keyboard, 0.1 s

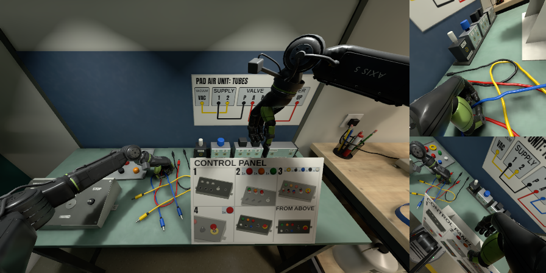R 166 252 318, 0 86 -50, -24 49 84, 45, tips 15 17 124, 21 77 125, 4 77 125, -13 77 122, -27 80 109. L -190 580 432, 13 98 -15, -75 -1 -66, 2, tips 17 -31 107, 19 -53 108, 6 -43 74, -10 -40 66, -21 -39 60. Base. Head 0 37. Camera 577, 0 60 80, 100 0 0

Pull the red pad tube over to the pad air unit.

L> x1 index 0 2 0
